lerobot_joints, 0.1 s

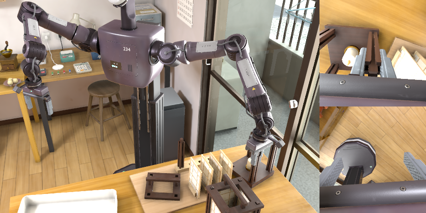R joints -42 134 43 112 -70 25 147, 452 -255 1076, 0 0 -100, 0 -100 0, 110. L joints 31 109 -66 79 -59 22 -49, 233 695 946, 0 0 -100, 87 -49 0, 21. Torso joints 781. Base. Camera 1355 784 1879, -76 -37 -53, -43 90 -1
{"right_j1.pos": -42.0, "right_j2.pos": 133.8, "right_j3.pos": 43.0, "right_j4.pos": 112.3, "right_j5.pos": -70.0, "right_j6.pos": 25.4, "right_j7.pos": 147.2, "right_grip.pos": 100, "left_j1.pos": 30.6, "left_j2.pos": 109.0, "left_j3.pos": -66.5, "left_j4.pos": 78.9, "left_j5.pos": -58.8, "left_j6.pos": 22.3, "left_j7.pos": -49.4, "left_grip.pos": 19, "t1.pos": 780.5, "forward.pos": 0.0, "left.pos": 0.0, "turn_left.pos": 0.0}

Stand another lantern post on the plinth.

{"right_j1.pos": -41.9, "right_j2.pos": 133.7, "right_j3.pos": 43.1, "right_j4.pos": 112.4, "right_j5.pos": -70.0, "right_j6.pos": 25.4, "right_j7.pos": 147.2, "right_grip.pos": 100, "left_j1.pos": 30.8, "left_j2.pos": 109.1, "left_j3.pos": -66.9, "left_j4.pos": 79.3, "left_j5.pos": -58.2, "left_j6.pos": 22.1, "left_j7.pos": -49.1, "left_grip.pos": 31, "t1.pos": 780.6, "forward.pos": -0.1, "left.pos": 0.1, "turn_left.pos": 0.0}
